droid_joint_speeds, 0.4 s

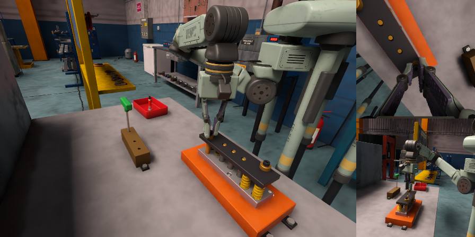R joints 8 113 -69 115 -60 97 18, 444 325 133, 0 1 -100, 100 9 0, 10. Torso joints 602. Base. Camera 497 738 364, 8 -89 -45, -99 -10 3

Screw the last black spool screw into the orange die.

[0.01, 0.00, 0.00, -0.01, 0.01, 0.00, 2.06, 1.00, -0.003, 0.000, 0.000, 0.000]
